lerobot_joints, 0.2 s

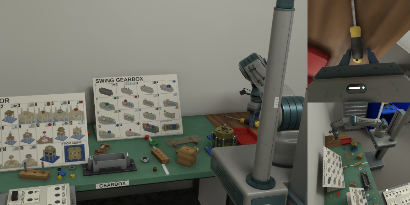R joints 4 78 -38 55 45 60 -79, 694 -227 18, 0 2 -100, 62 -78 -1, 48. Torso joints 598. Base. Camera -1018 715 846, 91 -21 -36, -22 -97 2
{"j1.pos": 4.0, "j2.pos": 78.0, "j3.pos": -37.8, "j4.pos": 55.0, "j5.pos": 45.2, "j6.pos": 59.8, "j7.pos": -78.6, "grip.pos": 44, "t1.pos": 597.9, "forward.pos": 0.0, "left.pos": 0.0, "turn_left.pos": 0.0}

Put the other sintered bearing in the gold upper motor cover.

{"j1.pos": 3.6, "j2.pos": 75.3, "j3.pos": -38.1, "j4.pos": 56.4, "j5.pos": 44.2, "j6.pos": 61.1, "j7.pos": -78.6, "grip.pos": 44, "t1.pos": 598.0, "forward.pos": 0.0, "left.pos": 0.0, "turn_left.pos": 0.0}
